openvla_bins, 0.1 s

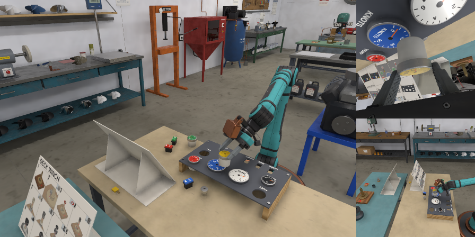R 212 154 1013, -69 72 5, 37 41 -84, 58. Base. Camera 1603, -1 -90 -44

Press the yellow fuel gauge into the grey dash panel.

139 133 117 129 143 135 113 128 128 128
